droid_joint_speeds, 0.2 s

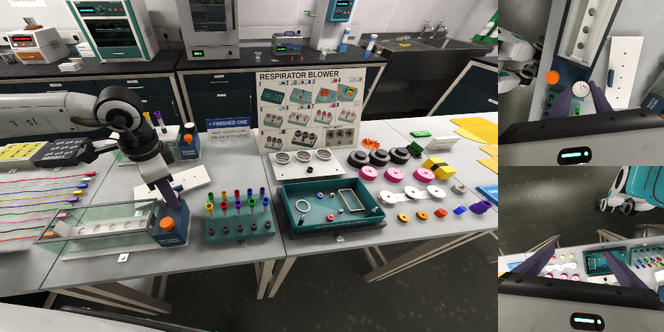R joints 165 69 -128 106 -57 115 -144, 320 -380 367, 0 0 -100, 0 100 0, 128. L joints 108 62 -110 121 -85 82 -168, 386 265 113, 0 0 -100, 71 71 0, 43. Torso joints 395. Base. Head 9 46. Camera 149 12 515, 69 11 -71, 16 -99 0

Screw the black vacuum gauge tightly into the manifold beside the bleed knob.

[0.01, 0.01, 0.00, 0.01, 0.00, 0.01, 0.00, 0.00, 0.00, 0.00, 0.00, 0.01, 0.00, 0.00, 0.00, 0.54, 0.000, 0.000, 0.000, 0.00, 0.00, 0.00]
